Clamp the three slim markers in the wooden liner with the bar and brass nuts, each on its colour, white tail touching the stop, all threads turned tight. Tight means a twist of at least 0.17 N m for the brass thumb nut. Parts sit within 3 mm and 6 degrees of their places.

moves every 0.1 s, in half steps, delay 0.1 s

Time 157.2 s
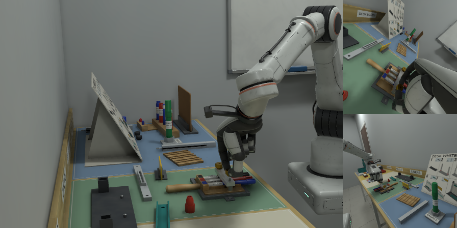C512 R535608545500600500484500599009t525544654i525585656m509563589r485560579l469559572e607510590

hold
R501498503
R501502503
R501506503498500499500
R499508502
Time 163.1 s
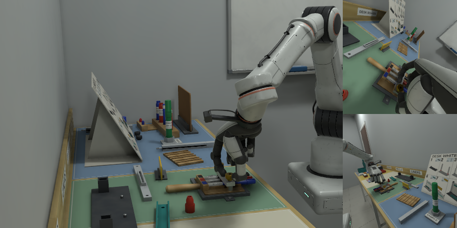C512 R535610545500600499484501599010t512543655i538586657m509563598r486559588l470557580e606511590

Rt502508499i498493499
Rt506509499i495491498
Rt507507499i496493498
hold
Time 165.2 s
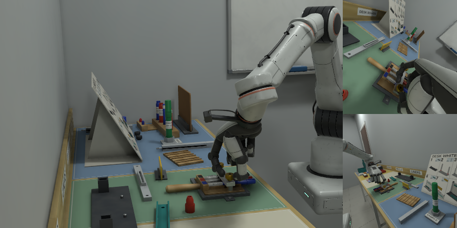C512 R535610545500600499483501599006t509546654i541583656m509563598r486559588l470557580e606511590

Rt506509499i495492498
Rt506506499i496495498
Rt507505498
Ri495496497
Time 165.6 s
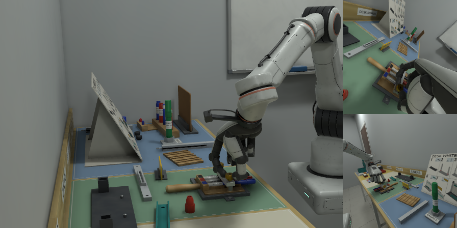C512 R535610545500600499483501599001t512549655i537580656m509563598r486559588l470557580e606510590

Rt509504497i495496497
Rt509504497i494496497
Rt510505497i494496497
Rt509506497i494495497
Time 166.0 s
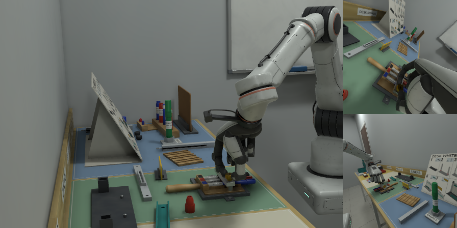C512 R535610545500600499483501599005t516546654i533583656m509563598r486559588l470557580e606510590

Rt509507497
Ri498494497
Rt503498500i499502500
Rt501496500i500505500
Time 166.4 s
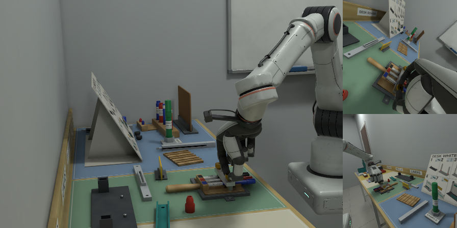C512 R535610546500600499483501599008t524544654i526585656m509563598r486559588l470557580e606510590

Rt499496500i501505500
Rt494498500i505502500
Rt488501500i510498500
Rt486505500i513495500
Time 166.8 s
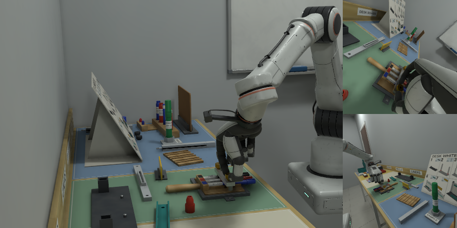C512 R535610545500600499483501599015t523540654i527590657m509563598r486559588l470557580e606511590

Rt490506499i510494499
Rt497507499i503494499
Rt503508499i497492498
Rt506509499i495491498
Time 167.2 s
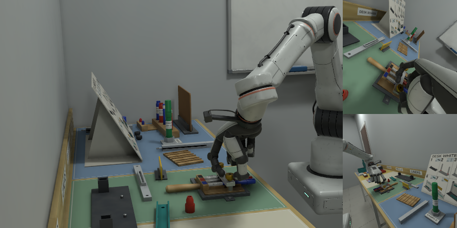C512 R535610545500600499483501599005t509546654i541583656m509563598r486559588l470557580e606511590

Rt507506499i496494498
Ri496495498
Rt507505498i495496497
Rt508505498i495496497
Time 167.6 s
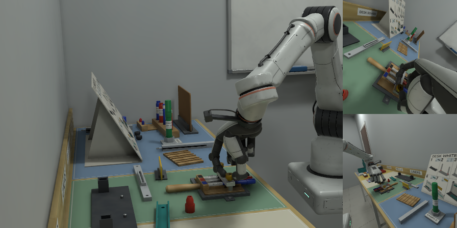C512 R535610545500600499483501599002t512548655i538580656m509563598r486559588l470557580e606510590

Rt509505497i494496497
Rt509505497i494496497
Rt509506497i494495497
Rt509506497i496495497
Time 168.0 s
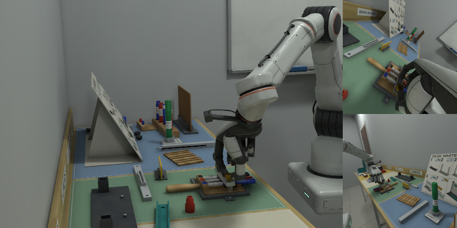C512 R535610545500600499483501599006t518546654i531583657m509563598r486559588l470557580e606510590

Ri497494497
Rt503499499i498501499
Rt501496500i499504500
Rt501495500i501505500
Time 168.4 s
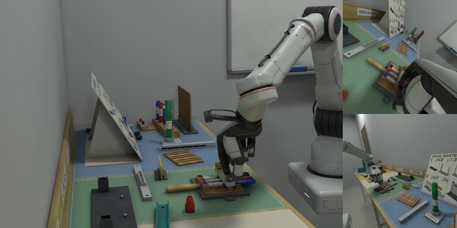C512 R535610546500600499483501599009t524544654i525585656m509563598r486559588l470557580e607510590

Rt497497500i504503500
Rt491500500i509500500
Rt486504500i512496500
Rt487506500i511494500
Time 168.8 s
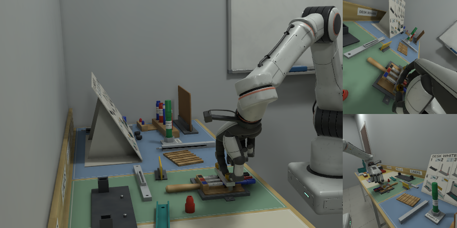C512 R535610545500600499484501599015t520540654i530589657m509563598r486559588l470557580e606511590

Rt494507499i505494499
Rt501508499i499493498
Rt506509498i495492497
Rt507507499i495493498
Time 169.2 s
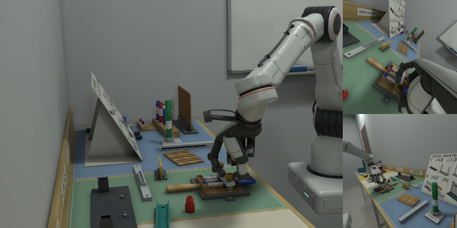C512 R535610545500600499483501599003t509548654i540582656m509563598r486559588l470557580e606511590

hold
Rt507505499i496495498
Rt508504498i496496497
Rt509504497i495496497
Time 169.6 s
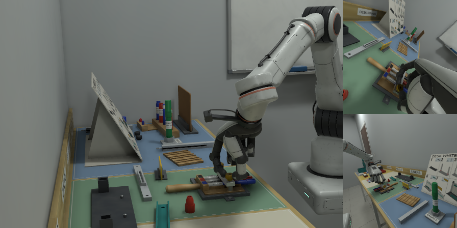C512 R535610545500600499483501599002t512549655i537581657m509563598r486559588l470557580e606510590

Rt510505497i494496497
Rt510505497i494495497
Rt509506497i495495497
Rt507507497i496494497
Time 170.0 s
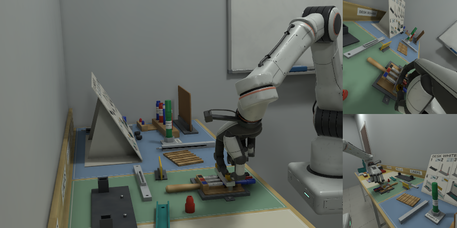C512 R535610546500600499484501599007t519545655i530584657m509563598r486559588l470557580e607510590

Rt503500500i497501500
Rt502497500i499503500
Rt501495500i500505500
Rt499496499i502503499
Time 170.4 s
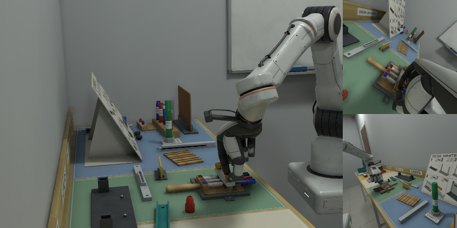C512 R535610545500600499483501599011t524542654i525587657m509563598r486559588l470557580e606510590

Rt493499500i506501500
Rt488503500i511498500
Rt487506500i513495500
Rt491506500i508494500
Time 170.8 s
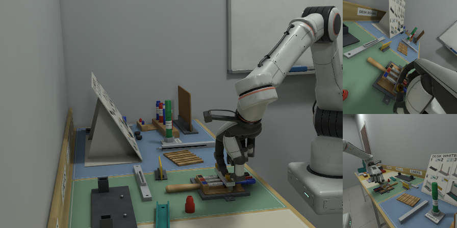C512 R535610545500600499484501599014t517541654i532589657m509563598r486559588l470557580e606511590

Rt498507499i502493499
Rt504508499i496492498
Rt506509498i495492497
Rt506506499
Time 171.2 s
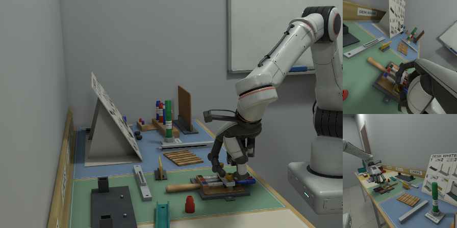C512 R535610545500600499484501599002t510549654i539580656m509563598r486559588l470557580e606511590

Rt506505499i496495498
Rt507504498i495496497
Rt508504497i494496497
Rt509504497i494496497
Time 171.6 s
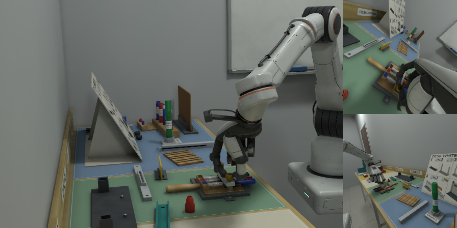C512 R535610545500600499483501599003t512548655i536581657m509563598r486559588l470557580e606510590

Rt510505497i495495497
Rt509506497i495495497
Rt509507497i496494497
hold
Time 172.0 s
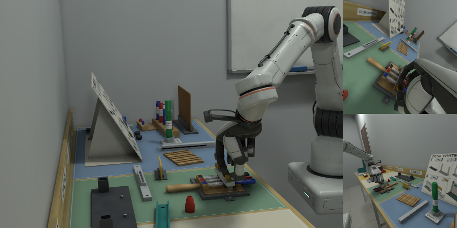C512 R535610546500600499484501599008t520545654i529584657m509563598r486559588l470557580e606510590

Rt503499500i498501500
Rt501496500i499505500
Rt500496500i501505500
Rt496498499i505503499
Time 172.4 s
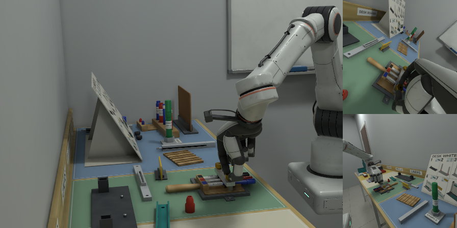C512 R535610545500600499483501599011t525542654i525587657m509563598r486559588l470557580e607510590

Rt490501500i510499500
Rt486504500i512495500
Rt488505500i511494500
Rt495506499i504494499
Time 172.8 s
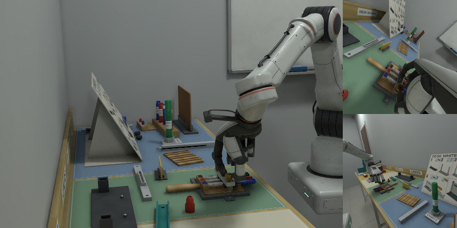C512 R535610545500600499484501599012t515542654i536588657m509563598r486559588l470557580e606511590

Rt502508499i498493498
Rt506510498i495491497
Rt506507499i495493498
Rt506505499i496495498
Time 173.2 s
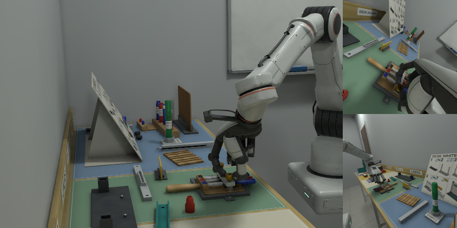C512 R535610545500600499484501599001t511549654i538580655m509563598r486559588l470557580e606511590

Rt507504498i496496497
Rt508504498i495496497
Rt509504497i494496497
Rt509505497i494496497
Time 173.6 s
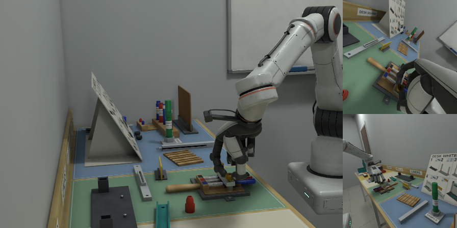C512 R535610545500600499483501599004t514547654i536582656m509563598r486559588l470557580e606510590

Rt509506497i494495497
Rt508506497i495495497
Rt508507497
Rt504499500i498501500
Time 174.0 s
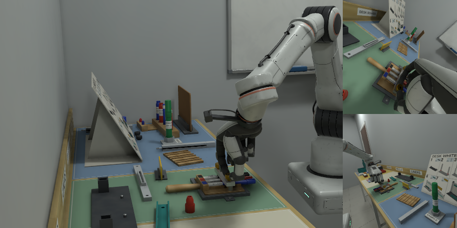C512 R535610545500600499483501599008t521545654i527585656m509563598r486559588l470557580e606510590

Rt502497500i499503500
Rt501495500i500505500
Rt498497500i503503500
Rt492499500i508501500
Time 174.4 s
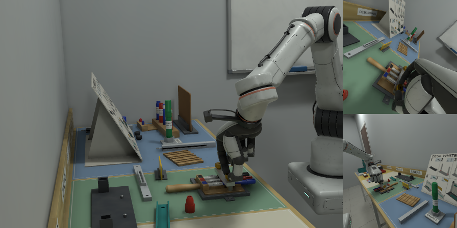C512 R535610545500600499483501599013t525542654i525588656m509563598r486559588l470557580e606510590

Rt487503500i512497500
Rt486506500i512494500
Rt492506500i507494499
Rt499507499i500493498
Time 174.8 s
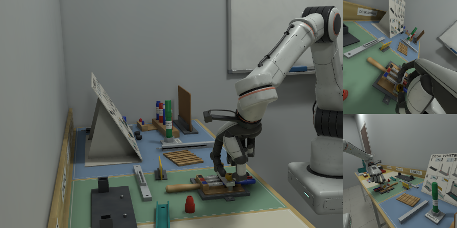C512 R535610545500600499483501599010t512543654i538587657m509563598r486559588l470557580e606511590

Rt505509499i495492498
Rt506509498i495492498
Rt506506498i496495498
Rt507505498
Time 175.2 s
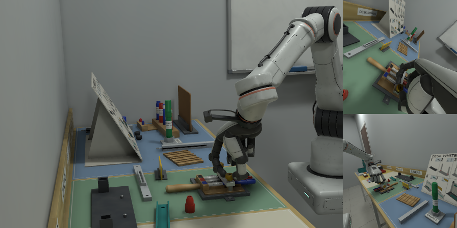C512 R535610545500600499483501599001t510549654i538580656m509563598r486559588l470557580e606510590

Rt508504498i495496497
Rt509505498i495496497
Rt509505497i494496497
Rt509506497i494495497
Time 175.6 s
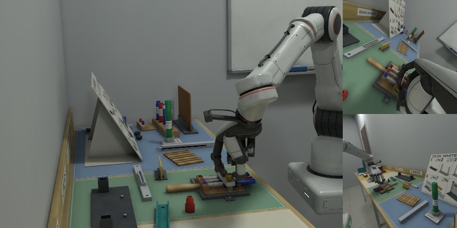C512 R535610545500600500483500599005t515547655i535583657m509563598r486559588l470557580e606510590

Rt509506497i495494497
Rt508507497i496494497
hold
Rt502498499i498502499
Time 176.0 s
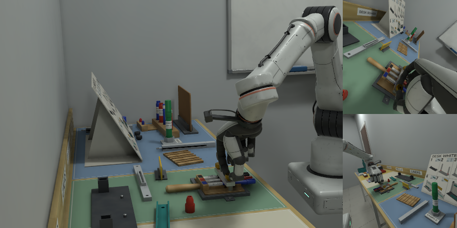C512 R535610546500600500484500599008t523545654i526585657m509563598r486559588l470557580e607510590

Rt501495500i499505500
Rt500495500i501505500
Rt495498500i506502500
Rt489502500i511498500
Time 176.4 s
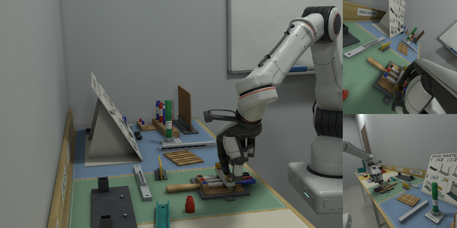C512 R535610545500600499483501599014t525541654i525589656m509563598r486559588l470557580e606511590

Rt486505500i513495500
Rt489506500i509494500
Rt497507499i503494499
R502500501t503508499i497492498
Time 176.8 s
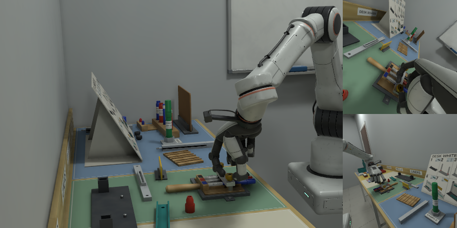C512 R535610545500600499483501599008t510544654i540585657m509563598r486559588l470557580e606511590

Rt506509498i495491497
Rt506506499
R501498503t506505499i496495498
Rt507504498i495496497
